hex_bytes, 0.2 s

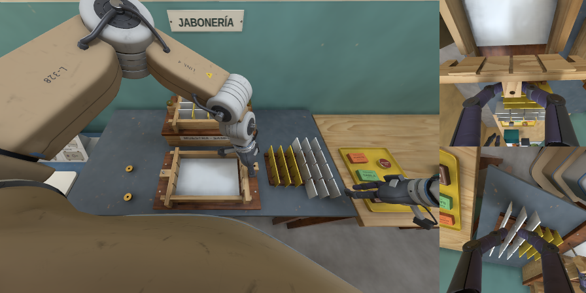R 430 472 140, -12 94 32, -94 0 -35, 16, tips 0 -16 146, 0 16 147. L 116 482 226, 32 95 -1, 0 1 100, 23, tips 0 19 145, 0 -20 146. Base. Head 15 57. Camera 605, 0 84 54, 100 0 0

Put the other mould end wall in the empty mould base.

800800800800800800E07800800800800800800816800841800800800EE6800800800800800800800800800800800
